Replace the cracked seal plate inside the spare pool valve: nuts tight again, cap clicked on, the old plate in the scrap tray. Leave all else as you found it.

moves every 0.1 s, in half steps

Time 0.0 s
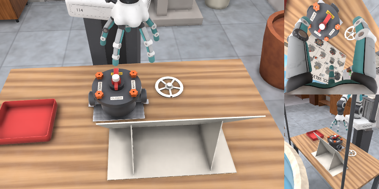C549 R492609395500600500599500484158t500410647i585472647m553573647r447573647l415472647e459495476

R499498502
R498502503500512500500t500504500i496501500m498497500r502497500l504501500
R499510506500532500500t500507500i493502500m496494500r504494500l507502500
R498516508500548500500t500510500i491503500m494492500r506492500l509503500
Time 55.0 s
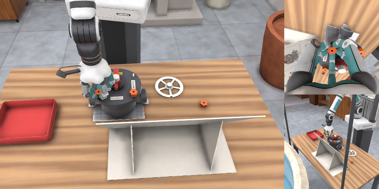C549 R464648379500600500557500582022t500482646i518493646m512516646r491516646l484495645e458507444

Ri473510481r513475482l524509483
hold
hold
R498500503
hold
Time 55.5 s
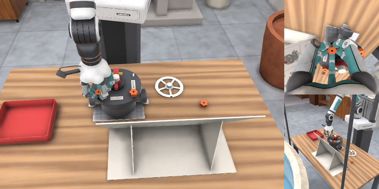C549 R464648379500600500558500582022t500482646i518494646m512516646r491515646l484495645e458507444

hold
hold
R498482503498504499500
R496468500498510499500
R489468487500526500500
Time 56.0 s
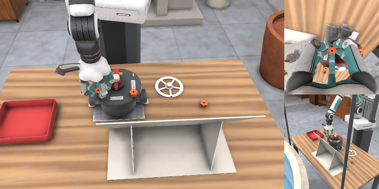C549 R464645379500600499561500580022t500482646i518494646m512516646r491515646l484495645e457506446

R481478465500544500500m485475481r512475482l524509484
R471498440500570500500
R460514420500592500500
R455528412501606498500
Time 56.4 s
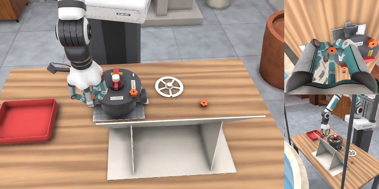C549 R459644370500600500586500551022t500482646i518494646m512516646r490515646l484494646e455510439

R453536411500610500500
R455542412499612502500
R456546415499612502500
R456552415498612499500
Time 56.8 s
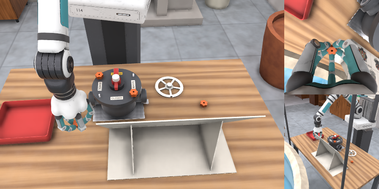C549 R449653348500600501593500463022t500481646i518494646m512516646r490515646l484494646e451523424

R456556418498612499500
R461562425497608501500
R467564435497602501500
R478562459497586501500
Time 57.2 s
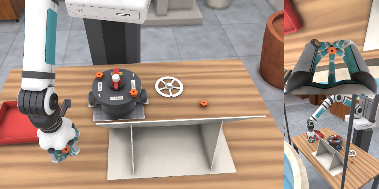C549 R441667331500600500539500408022t500482646i518494646m512516646r490515646l484494646e447541411

R488554481497566501500
R496540495497540501500
R499528502498520499500t501516491i479508487m489481487r510481488l518507489
R499514502t500505497i492503496m496493496r503493496l507503496
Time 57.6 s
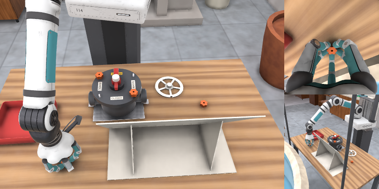C549 R439676328500600500506500400022t500481646i518494646m512516646r490515646l483494646e446549408

Rt500499500i501500500m500500501r499500500l499500500
R499496502m500501500
Rr500500499
Rt500500499i500500499m501500499r500500499l500500499
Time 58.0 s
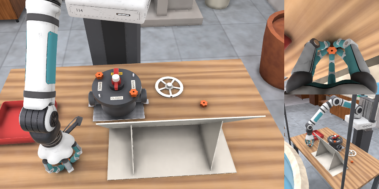C549 R439677328500600500505500400026t500479646i520493646m513518647r489517646l481493646e446549407

Rt500497499i502499499m502501499r499502499l498499499
Rt500493500i507498500m504505500r495506500l492498500
Rt500492500i507497500m504506500l491498500
Rt500495501i505498501m503504501r496504501l494499501
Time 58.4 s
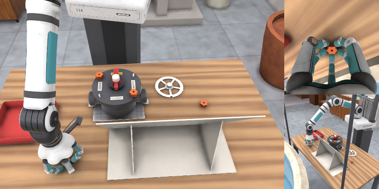C549 R439677328500600500505500400037t500473646i525492646m516521646r485521646l476492646e446549407

Rm500501501
Ri500500501
Rt500501500
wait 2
R498480503500514500500
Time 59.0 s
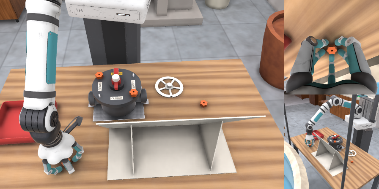C549 R439677328500600500504500400040t500472647i527491647m516522647r484523647l473491647e446549407

R500460507500532500500
R506444525500548500500
R512440549500560500500
R519434577500578500500
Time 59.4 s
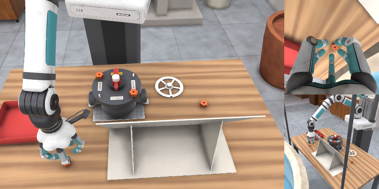C549 R441665335500600499466499406040t500472647i527491647m516522647r484523647l473492647e447539412

R526434600501592498500
R531436610501598498500
R532440613503600499500
R531446615503600499500
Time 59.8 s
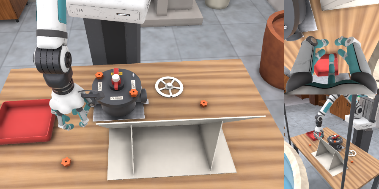C549 R448652358500600499412500452040t500472647i527491647m516522647r484523647l473492647e451519428

R532450617501600498500
R532454620501600498500
R532456620503600499500
R531464619503596499500
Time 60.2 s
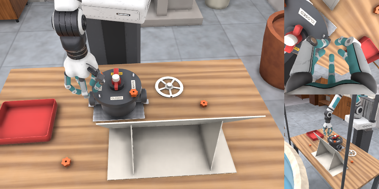C549 R455643383500600499403500523040t500472647i527491647m516522647r484523647l473492647e454504448

R531472615501592498500
R527486598501580498500
R520500575503564499500
R511520544503544499500
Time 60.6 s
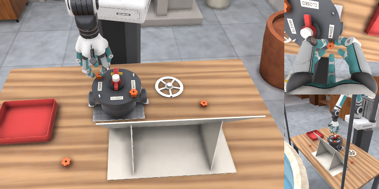C549 R460641402500600499428500569040t500472647i527491647m516522647r484523647l473492647e455498464

R503534518503528499500
R500538504
R499534502500504500500t500501500i498501500m499498500r501499500l501500500
R497522501t500505500i495502500m497495500r503496500l505501500
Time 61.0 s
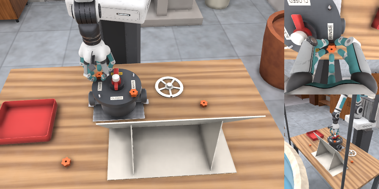C549 R461648403500600500434500575039t500472647i526491647m516522647r484522647l473492647e456500458

R497510501t500508500i492503500m495493500r505493500l508502500
Rt500510500i492503500m496495500r506491500l510503500
Rt500505500m496495499r503496500l505502500
Rt500500499i494502499m497496499r500500499
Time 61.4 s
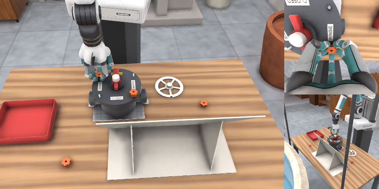C549 R461650403500600500434500576025t500480648i519494648m512516647r488517648l480494648e456501456

R498500503t500508495i489503494m493491494r507490493l510503494
Rt500516491i479507487m488483488r513481487l521507487
Ri479507486m488483487r513481487l521507486
R498498503500496500500i480507487l520507487
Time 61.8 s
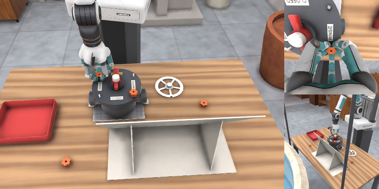C549 R461650403500600500434500575022t500481646i517494647m510515646r489516646l481494646e456501456

R498498503500478500500l520506488
R498496503500452500500t500517491i478508486m487482487r513479486l523507486
R498496503500424500500t500519489i476509483m486480484r514477483l525508483
R498498503500406500500t500521488i473509481m485477482r516475481l528509481
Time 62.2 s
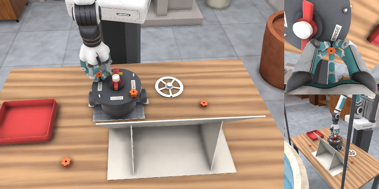C549 R461650403500600500410500543021t500481646i517494646m510515646r489516646l482494646e456501456

R498496503500396500500
R498496503500394500500
R498496503500392500500
R498496503500392500500
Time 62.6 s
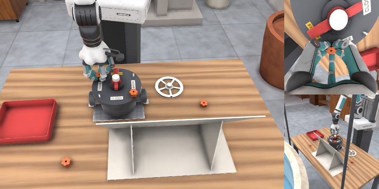C549 R461650403500600500406500467021t500481646i517494646m510514646r489516646l482494646e456501456

R498496503500394500500
R497496505500394500500
R497496505500392500500
R497496505500392500500i473510481r514475482
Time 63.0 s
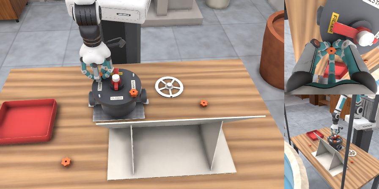C549 R461650403500600500456500410021t500481646i517494646m510514646r490516646l482494646e456501456

R495496504500394500500
R496496502500394500500
R496496502500392500500
R496496502499392502500
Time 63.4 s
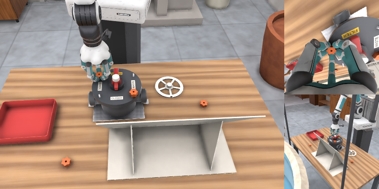C549 R461650403500600500532500405021t500481646i517494646m510515646r489516646l482494646e456501456

R496496502499394502500r514474481
R496496502500394500500
R495496501500392500500
R495496501500392500500
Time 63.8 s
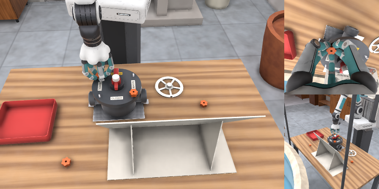C549 R461650403500600500590500456021t500482646i517495646m510515646r489516646l482494646e456501456

R497496501500394500500
R497496501500394500500
R497496501498392499500
R497496501498394499500
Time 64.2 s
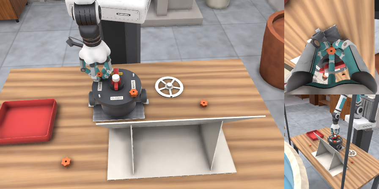C549 R461650403501600500595500532021t500481646i517495646m510515646r489516646l482494646e456501457

R497496501499396502500t500516490i478507485m489481486r512479485l523508485
R497496501499410502500t500506497i491503496m495492496r504491496l509503496
R497496501500430500500t500499500i501500500m500500501r500500501l501500500
R497496501500460500500m500501500r500501500l499500500
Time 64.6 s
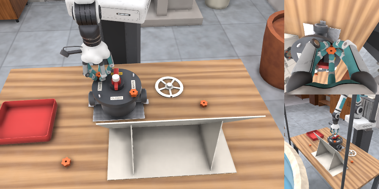C549 R461650403500600500561500579025t500480647i518494647m510516647r488517647l480493647e456500457

R499494502500488500500m501500499r500500499
R499494502500520500500t500500499i500500499m501500499r500500499l500500499
R499492502500548500500t500498499i502499499m502501499r499501499l498499499
R499494502498574499500t500494499i507498499m504505499r497504499l495498499
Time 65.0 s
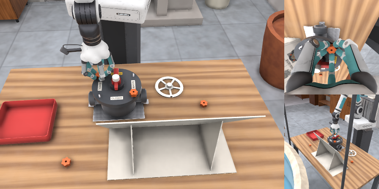C549 R461649403500600500576500565028t500478646i520493646m512518646r487519647l479493646e456500457

R499496502498594499500t500494500i507498499m504505499r496504499
R498498503500604500500t500497501i505498500m503503500r498503500l497499500
R498498503501606498500t500499501i502499501r499501501
R499498502501606498500i500500501m501500501
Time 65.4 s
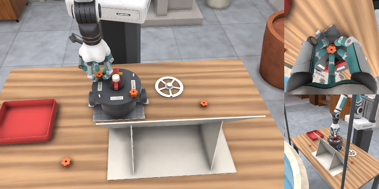C549 R461648403500600500600500495038t500474646i526491646m515521646r484522647l475492646e456500458

R497498501500606500500
R497498501500606500500
R498498503500608500500
R498498503500606500500
